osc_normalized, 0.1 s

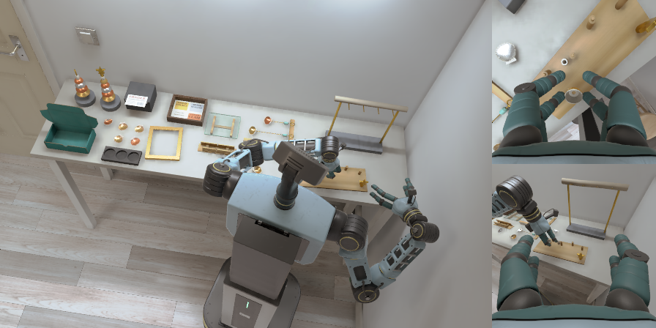R 332 -331 272, 76 56 -34, 59 -81 0, 112, tips 19 -66 131, 19 66 131, -19 66 131, -19 -66 131. L 444 -104 78, 22 -12 -97, -47 -88 1, 23, tips 19 20 131, 19 -20 131, -19 -22 132, -19 21 131. Base. Camera -602 -61 1608, 51 15 -85, 38 -92 6

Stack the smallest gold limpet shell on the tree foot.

[0.000, 0.000, 0.000, 0.000, 0.000, 0.000, -1.00, 0.000, 0.000, 0.000, 0.000, 0.000, 0.000, 0.000, 0.000, 0.000, 0.000, 0.000, 0.000, 0.018, 0.033, 0.003, -0.057, -0.077, -0.082, 0.58, 0.000, 0.000, 0.000, 0.000, 0.000, 0.000, 0.000, 0.000, 0.000, 0.000, 0.000, 0.000, 0.000, 0.000, 0.000]
